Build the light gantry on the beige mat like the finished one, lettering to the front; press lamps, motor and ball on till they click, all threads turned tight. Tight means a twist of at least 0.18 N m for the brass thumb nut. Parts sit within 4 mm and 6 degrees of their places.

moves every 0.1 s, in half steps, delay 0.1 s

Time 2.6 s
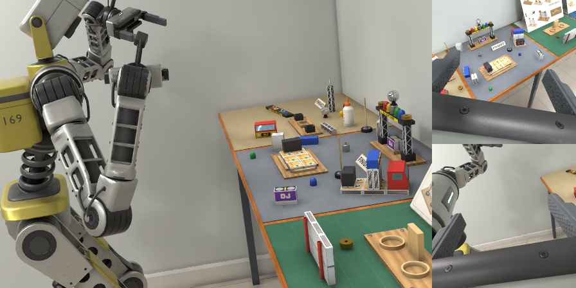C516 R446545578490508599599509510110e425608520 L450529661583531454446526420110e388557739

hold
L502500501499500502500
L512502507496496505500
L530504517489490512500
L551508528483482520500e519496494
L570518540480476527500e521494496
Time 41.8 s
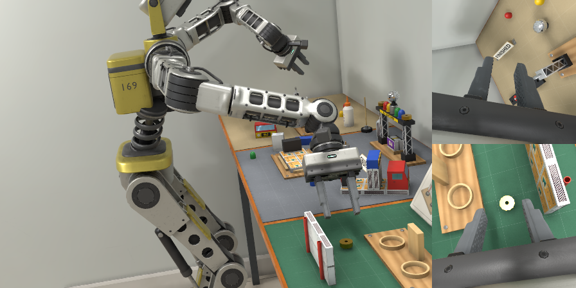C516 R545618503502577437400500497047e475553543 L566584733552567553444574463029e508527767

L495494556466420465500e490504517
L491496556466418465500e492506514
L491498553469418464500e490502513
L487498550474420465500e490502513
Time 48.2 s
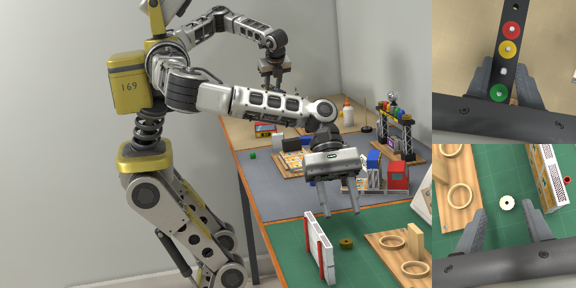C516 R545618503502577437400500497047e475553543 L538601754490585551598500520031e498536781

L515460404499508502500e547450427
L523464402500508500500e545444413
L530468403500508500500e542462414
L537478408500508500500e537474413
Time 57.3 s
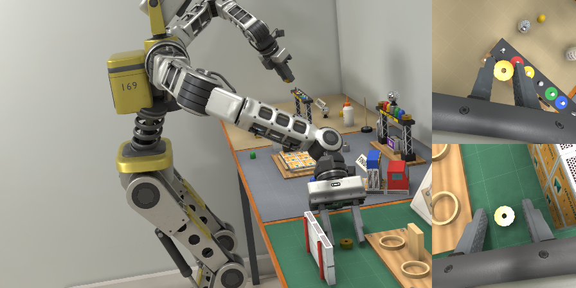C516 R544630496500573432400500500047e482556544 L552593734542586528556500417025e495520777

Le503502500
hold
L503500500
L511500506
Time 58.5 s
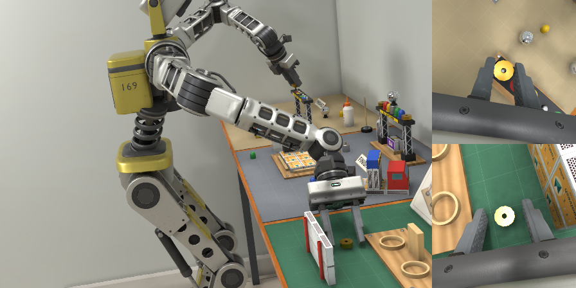C516 R544630495500573432400500500047e482556544 L558599739542586529557500418025e497527778

hold
hold
L500502500500500500507
hold
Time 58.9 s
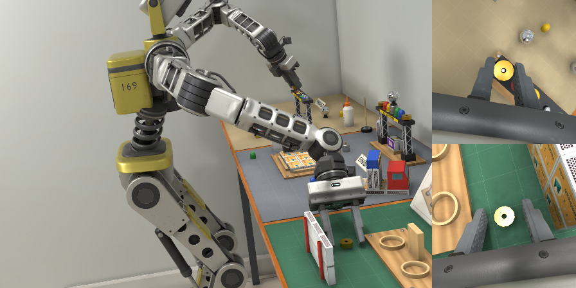C516 R544630495500573432400500500047e482556544 L558601739543586529557500418025e498527779

hold
hold
L500498500499500502500
L500496500494500511500
L502494501486498519500
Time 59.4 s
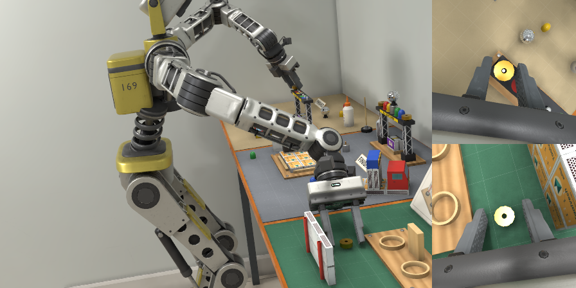C516 R544630495500573432400500500047e482556544 L558601739542586529557500418032e498527779

L500496500483490522500
L498498499483480522500
L497500498482476521500
L495502496479474522500
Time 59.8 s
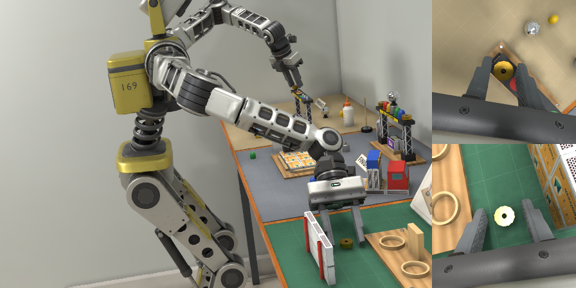C516 R544630495500573432400500500047e482556544 L558600739527594521563500422032e498528779

L495504496479474522500
L497502498480476520500
L498502499480476517500
L498502499478472516500
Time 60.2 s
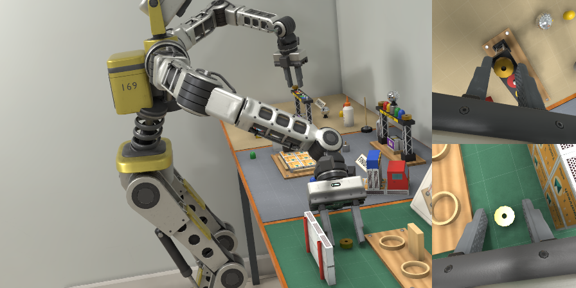C516 R544630495500573432400500500047e482556544 L557600738508599510576500436032e499530778

L500500500486456509500
L500500500496440502500
L500500500500432500500e501488496
L500500500500432500500
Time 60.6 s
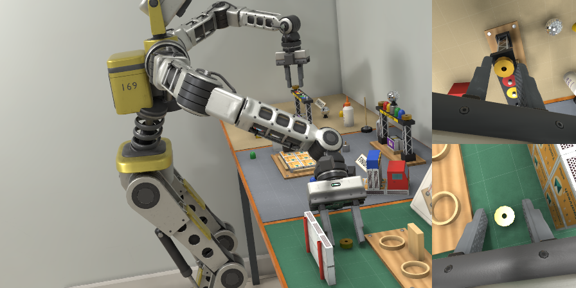C516 R544630495500573432400500500047e482556544 L557601738500600500593500463032e499532779

L500502500500444500500
L500506500500458500500
L500504500500478500500
hold
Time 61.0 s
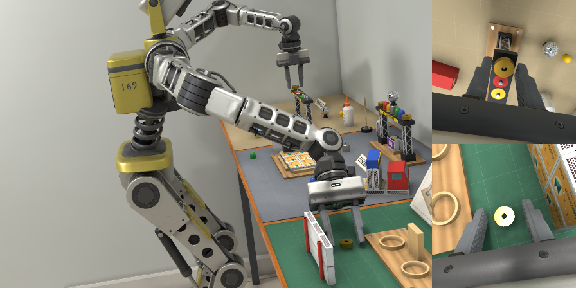C516 R544630495500573432400500500047e482556544 L557601738500600500600500502032e499530778

hold
L500500500500500500484
hold
hold
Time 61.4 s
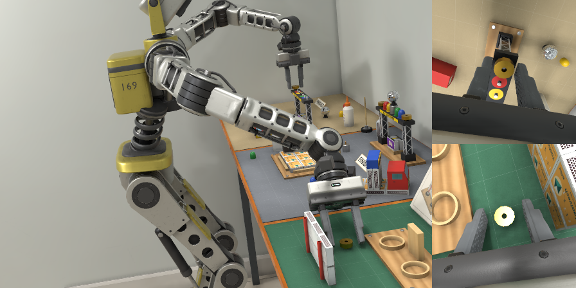C516 R544630495500573432400500500047e482556544 L557601738500600500600500508024e499530778

hold
L500500500500508500500
L500500500500546500500
L500500500500588500500
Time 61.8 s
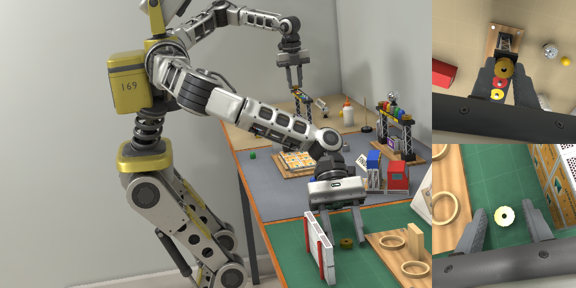C516 R544630495500573432400500500047e482556544 L557601738500600500600500506024e500531778

L500500500500606500500
L500500500500610500500e499504502
L500500500500610500500
L500500500500610500500
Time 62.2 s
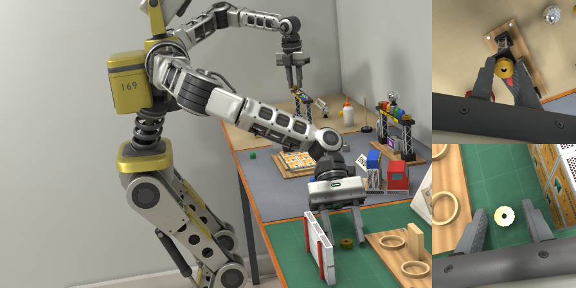C516 R544630495500573432400500500047e482556544 L557601738500600500572500430024e500532779

L500500500500612500500
L500500500500612500500
L500500500500610500500
L500500500500610500500e498504503
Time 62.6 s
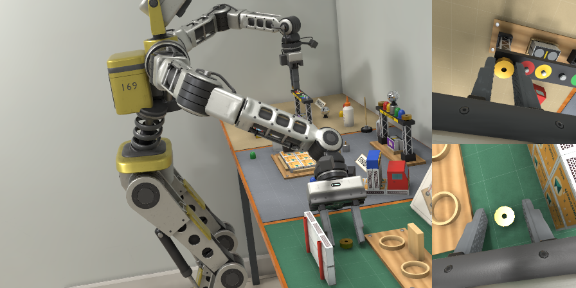C516 R544630495500573432400500500047e482556544 L557601738500600500507500400024e500535779

L500500500500612500500
L500500500499612502500
L500500500499610502500
L500500500500610500500e499502502
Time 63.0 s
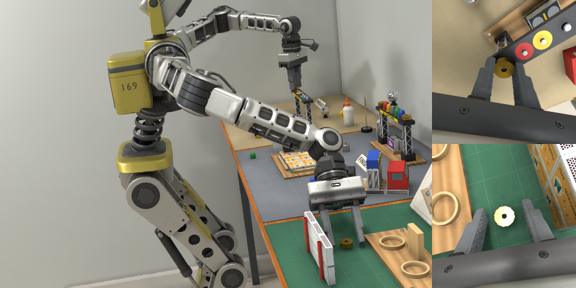C516 R544630495500573432400500500047e482556544 L557601738500600500431500427024e500536780

L498500499500612500500
L498500499500612500500
L500500500500610500500
L500500500499610502500
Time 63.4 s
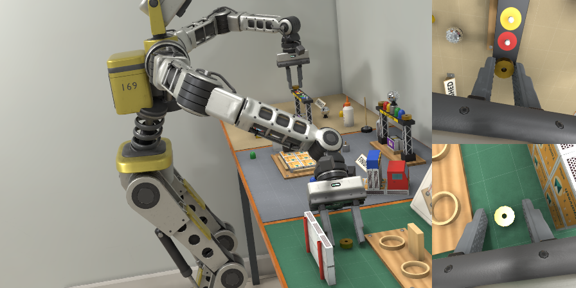C516 R544630495500573432400500500047e482556544 L557601738500600500401500512024e500538780

L500500500499610502500e500502500
L500500500500612500500
L500500500500612500500
L500500500500610500500
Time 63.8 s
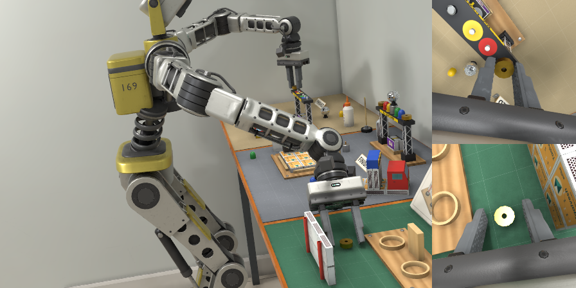C516 R544630495500573432400500500047e482556544 L557601738500600500433500575024e500539780

L500500500500610500500e499502502
L500500500500604500500
L500500500500566500500
L500500500500524500500
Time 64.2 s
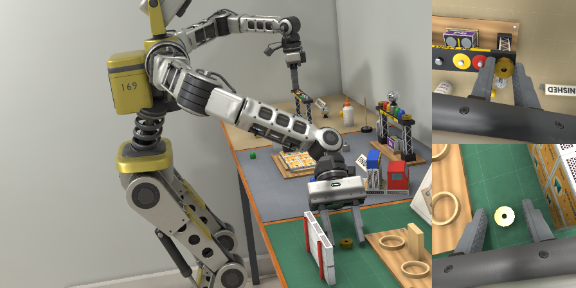C516 R544630495500573432400500500047e482556544 L557601738500600500508500600024e500540781

hold
hold
L500500500500500500510
L500500500500500500508
hold
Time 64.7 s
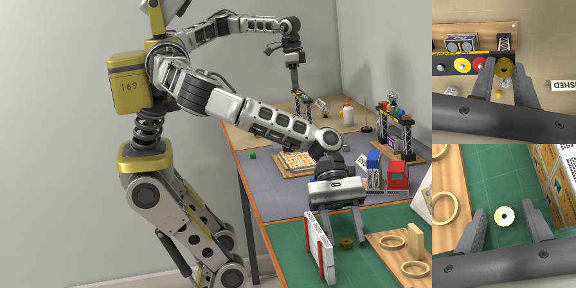C516 R544630495500573432400500500047e482556544 L557601738500600500518500598024e500540781

hold
hold
L500496500
L500494500500492500500
L500494500500456500500
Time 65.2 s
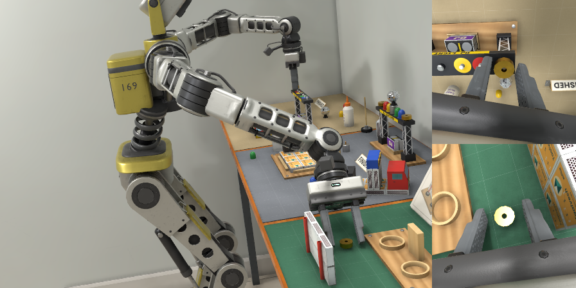C516 R544630495500573432400500500047e482556544 L557601738500600500518500598032e500540781

L500498500500418500500
L500500500500400500500e502492497
L500500500500396500500
L500500500500394500500
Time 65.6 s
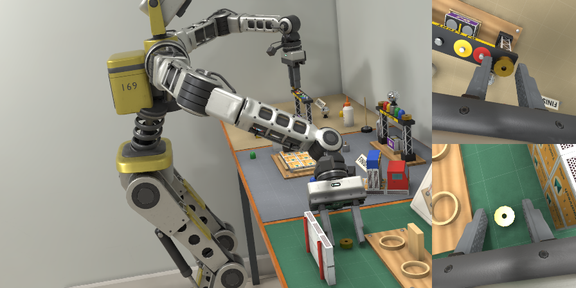C516 R544630495500573432400500500047e482556544 L557601738500600500468500595032e500539781

L500500500500394500500
L500500500500396500500e500490497
L500500500500396500500
L500500500500396500500
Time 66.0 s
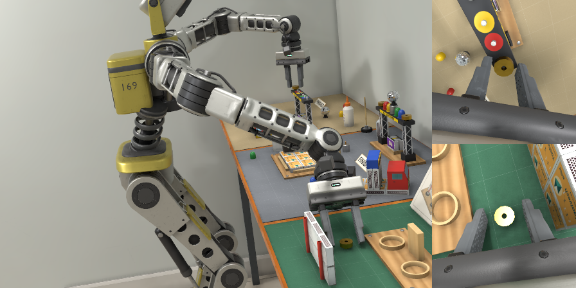C516 R544630495500573432400500500047e482556544 L557601738500600500410500544032e500538780

L500500500500396500500
L500500500500396500500e498488499
L500500500500396500500
L501500498500394500500
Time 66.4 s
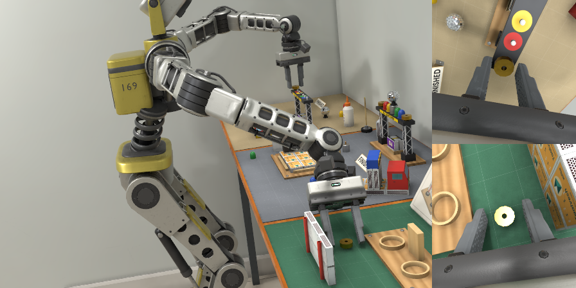C516 R544630495500573432400500500047e482556544 L557601738500600500405500468032e500537780

L500500500500394500500
L500500500500396500500
L500500500500396500500
L500500500500396500500e500488497
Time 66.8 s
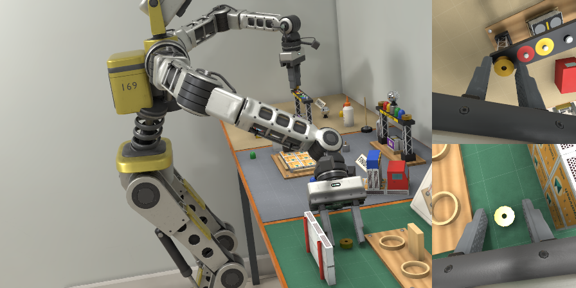C516 R544630495500573432400500500047e482556544 L557601738500600500455500411032e500536780

L500500500500396500500
L498500499500396500500
L500500500500394500500
L500500500500394500500e501490496
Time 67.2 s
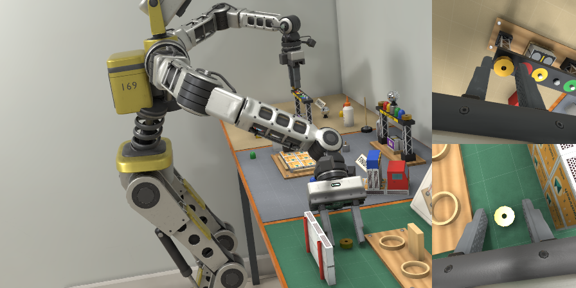C516 R544630495500573432400500500047e482556544 L557601738500600500531500405032e499534779

L500500500500396500500
L500500500500396500500
L500500500500396500500
L500500500500396500500e500482493
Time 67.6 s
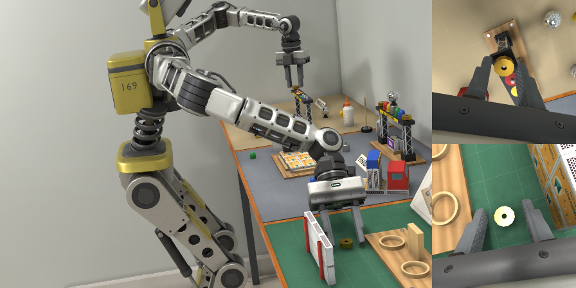C516 R544630495500573432400500500047e482556544 L557601738500600500584499446032e499532779

L500500500500400500500
L500502500500424500500
L500508500499450502500
L500506500500476500500
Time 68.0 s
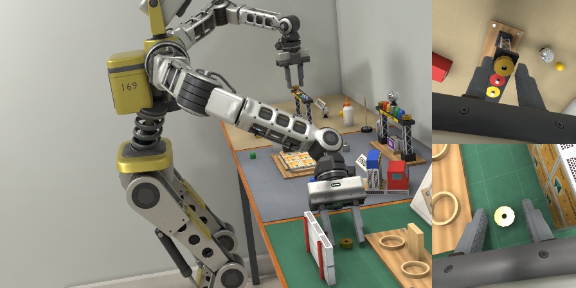C516 R544630495500573432400500500047e482556544 L557601738501600500597499523032e499529778

hold
L500498500500500500500
hold
L500500500500500500483
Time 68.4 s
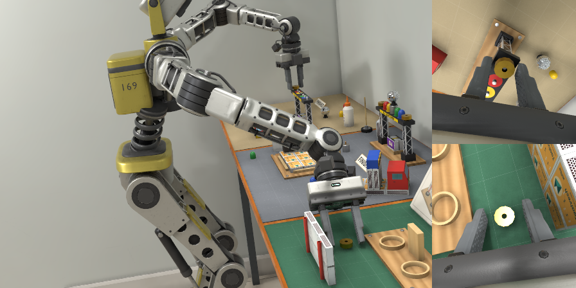C516 R544630495500573432400500500047e482556544 L557601738500600500594500533032e499529778

hold
hold
hold
L500500500500508500500
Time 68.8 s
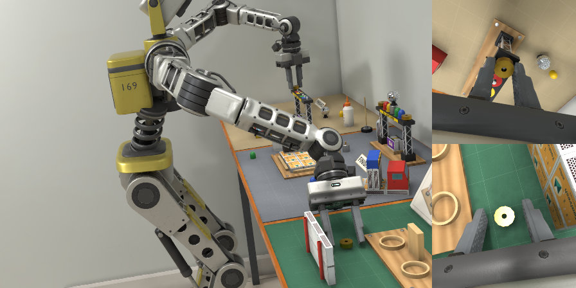C516 R544630495500573432400500500047e482556544 L557601738500600500594500533024e499529778

L500500500500546500500
L500500500500586500500
L500500500500606500500
L500500500500610500500
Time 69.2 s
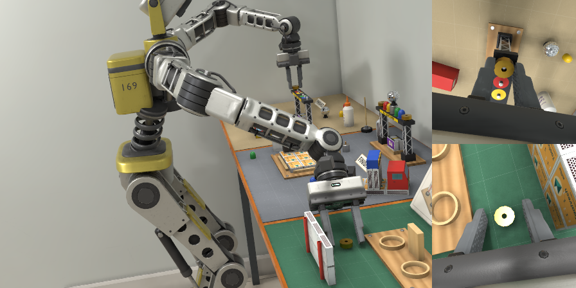C516 R544630495500573432400500500047e482556544 L557601738500600500600500491024e499531778

L500500500500612500500
L500500500500612500500e502506501
L500500500500610500500
L500500500500610500500
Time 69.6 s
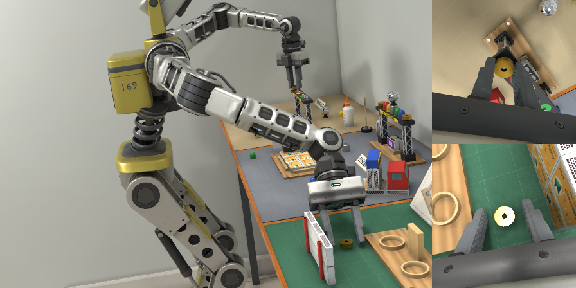C516 R544630495500573432400500500047e482556544 L557601738500600500568500427024e500533779

L500500500500612500500
L500500500500612500500e498506503
L500500500500610500500
L500500500500610500500
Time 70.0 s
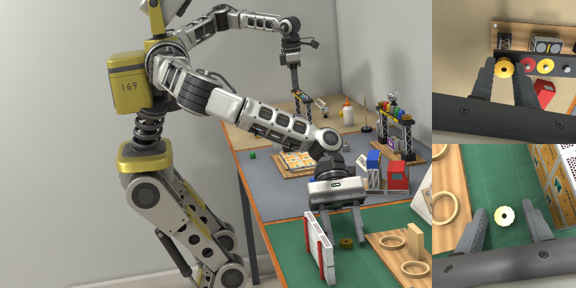C516 R544630495500573432400500500047e482556544 L557601738500600500492500400024e500535779

L500500500499612502500
L500500500499612502500e499502502
L500500500500610500500
L498500499500610500500
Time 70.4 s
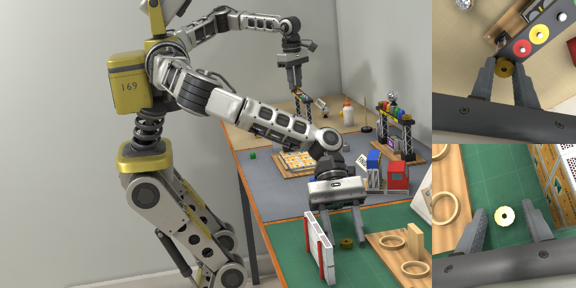C516 R544630495500573432400500500047e482556544 L557602738500600500415500447024e500536780

L500500500500612500500
L500500500499612502500
L500500500499610502500e500500500
L498500499500610500500
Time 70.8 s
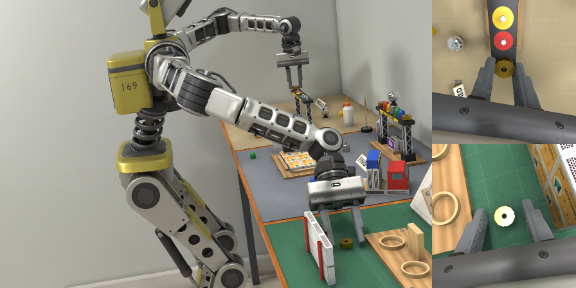C516 R544630495500573432400500500047e482556544 L557602738500600500401500517024e500538780

L498500499500612500500
L500500500500612500500
L500500500500610500500
L500500500500602500500
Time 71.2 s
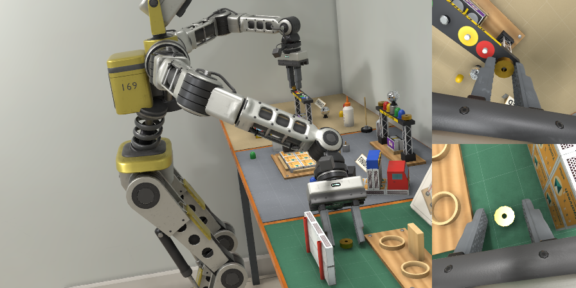C516 R544630495500573432400500500047e482556544 L557602738500600500455500589024e500539781

L500500500502564501500
L500500500502524501500
hold
L500500500500500500500
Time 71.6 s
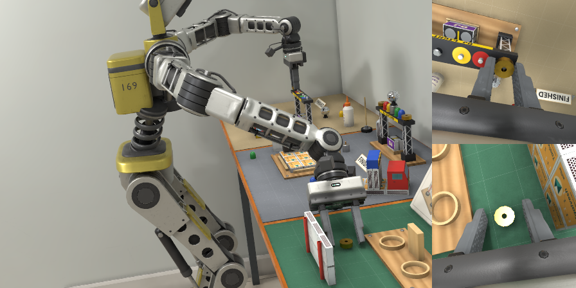C516 R544630495500573432400500500047e482556544 L557602738500600500492500600024e500540781

L500500500500500500510
L500500500500500500508
hold
hold
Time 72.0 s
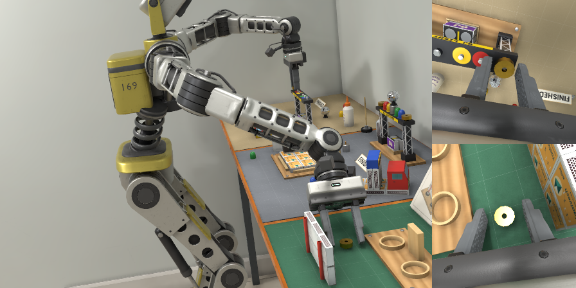C516 R544630495500573432400500500047e482556544 L557602738500600500493500600032e500541781

hold
L500496500
L500492500500492500500e497490500
L500494500500454500500e498488499
L500498500500412500500
L500500500500394500500
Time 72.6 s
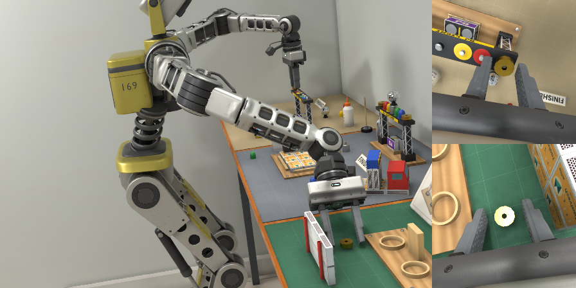C516 R544630495500573432400500500047e482556544 L557601738500600500486500599032e500539781

L500500500500390500500
L500500500500388500500e498490499
L500500500500388500500
L500500500500390500500
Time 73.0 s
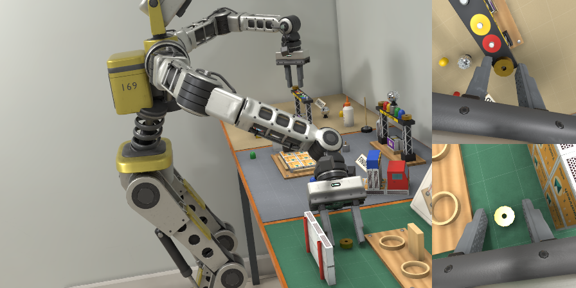C516 R544630495500573432400500500047e482556544 L557601738500600500414500551032e500538780

L500500500500390500500
L500500500500388500500e498490499
L500500500500388500500
L500500500500390500500
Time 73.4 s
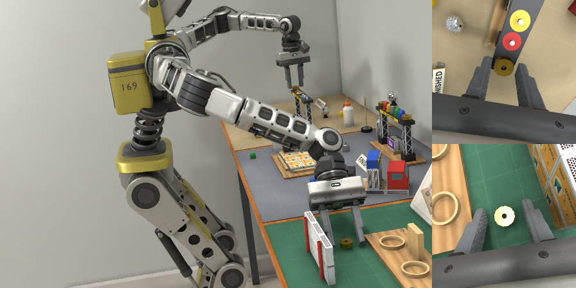C516 R544630495500573432400500500047e482556544 L557601738499600500404500471032e500537780

L500500500500390500500
L500500500500388500500e500488497
L500500500500388500500
L500500500500390500500
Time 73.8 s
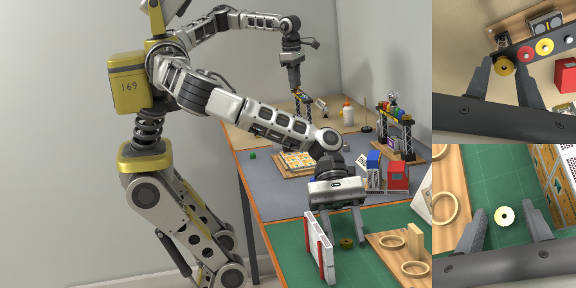C516 R544630495500573432400500500047e482556544 L557601738499600500457499410032e500535780

L500500500500390500500
L500500500500388500500
L500500500500388500500e501488496
L500500500502390501500
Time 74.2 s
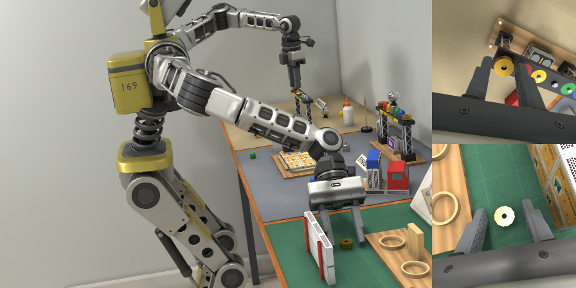C516 R544630495500573432400500500047e482556544 L557601738500600499538499407032e499534779

L500500500502390501500
L500500500500388500500
L500500500500394500500
L500504500500420500500e501490496
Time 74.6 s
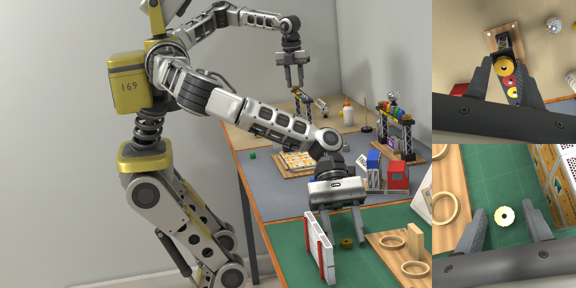C516 R544630495500573432400500500047e482556544 L557601738500600500594500465032e499532779

L500508500500450500500
L500506500500476500500
hold
hold
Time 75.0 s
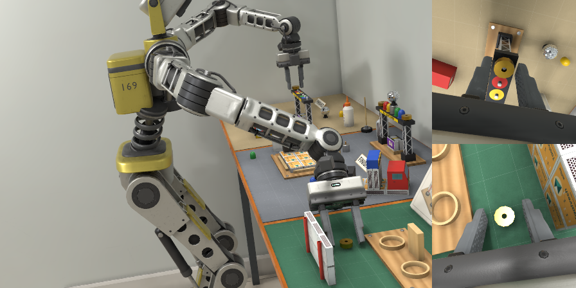C516 R544630495500573432400500500047e482556544 L557602738500600500600500507032e500530778

L500500500500500500483
hold
hold
hold
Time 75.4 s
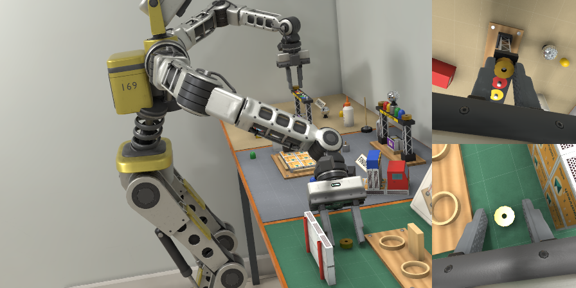C516 R544630495500573432400500500047e482556544 L557602738500600500600500508024e500530778

L500500500500508500500
L500500500500546500500
L500500500500588500500
L500500500500606500500
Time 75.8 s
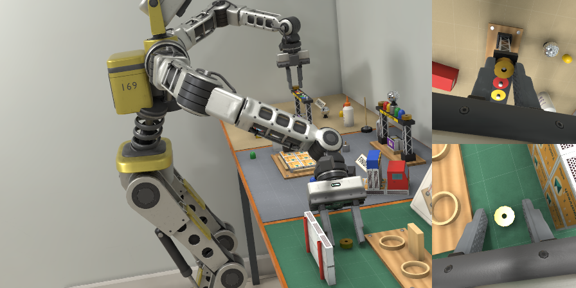C516 R544630495500573432400500500047e482556544 L557602738500600500600500501024e500531778

L500500500500610500500e502508501
L500500500500612500500
L500500500500612500500
L500500500500610500500
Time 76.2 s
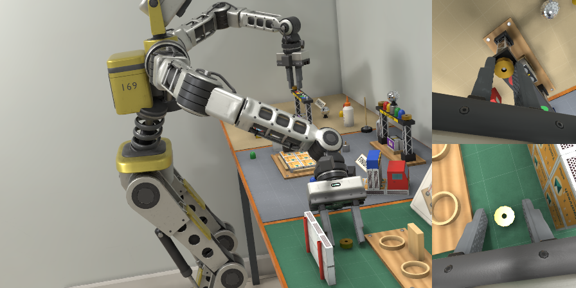C516 R544630495500573432400500500047e482556544 L557602738500600500564500423024e500533779

L500500500500610500500e498504503
L500500500500610500500
L500500500500612500500
L500500500500612500500
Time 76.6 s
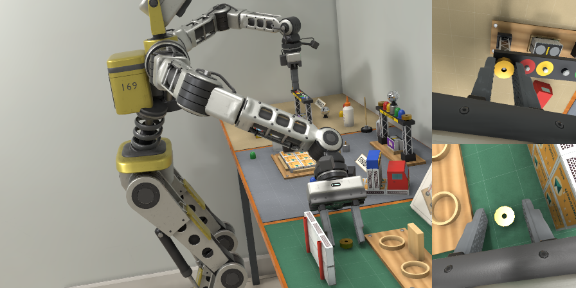C516 R544630495500573432400500500047e482556544 L557602738500600500486500401024e500535779

L500500500500610500500e499504502
L500500500500610500500
L500500500500612500500
L500500500500612500500
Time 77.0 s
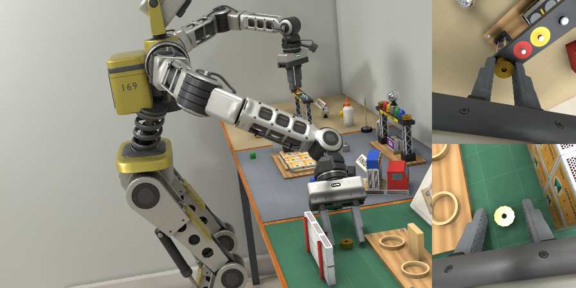C516 R544630495500573432400500500047e482556544 L557602738500600500418500443024e500537780

L500500500500610500500e500500500
L500500500500610500500
L500500500500612500500
L500500500500612500500
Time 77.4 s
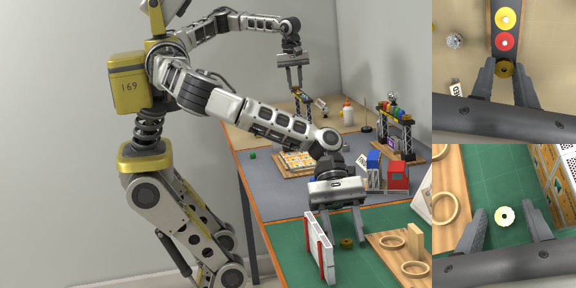C516 R544630495500573432400500500047e482556544 L557602738500600500402500522024e500538780

L500500500500610500500
L500500500500610500500
L500500500500610500500e500500500
L500500500500612500500
